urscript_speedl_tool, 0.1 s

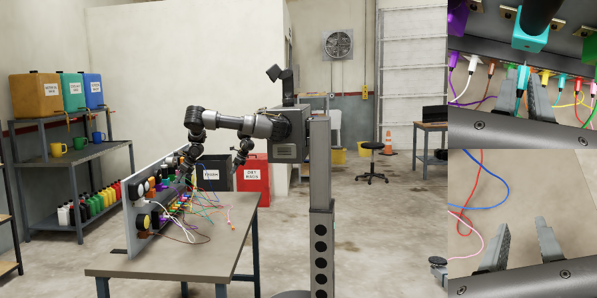R 28 598 2509, -47 87 16, 32 0 95, 33. L -284 529 2084, -57 81 12, 21 0 98, 15. Base. Camera 1584, -1 17 98, 100 5 0

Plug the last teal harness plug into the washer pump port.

speedl(in_tool([0.000, 0.000, 0.000, 0.00, 0.00, 0.00]), a=5) # right
rq_move(180) # right
speedl(in_tool([0.000, 0.000, 0.000, 0.00, 0.00, 0.00]), a=5) # left
rq_move(236) # left
set_base([0.000, 0.000, 0.00])
